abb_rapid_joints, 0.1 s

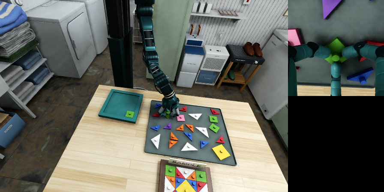R joints 60 48 55 29 -75 133, 416 -488 12, 0 0 -100, -97 24 0, 24, tips 0 -20 137, 18 10 137, -18 10 137. Torso joints 603. Base. Camera 428 -1043 732, -20 66 -73, 94 33 4
MoveAbsJ [60.4,48.2,55.4,28.7,-75.2,133.4], vmax, fine, tool0;
g_MoveTo 24.1;
Set_thumb [0.0,-20.0,136.9];
Set_index [17.7,10.2,136.7];
Set_middle [-17.9,10.3,136.8];
Set_torso [602.7];
Set_base [0.0,0.0,0.0];

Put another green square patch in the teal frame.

MoveAbsJ [60.4,48.1,55.5,28.7,-75.3,133.4], vmax, fine, tool0;
g_MoveTo 17.6;
Set_thumb [0.0,-15.0,136.9];
Set_index [12.7,7.2,136.7];
Set_middle [-12.9,7.3,136.8];
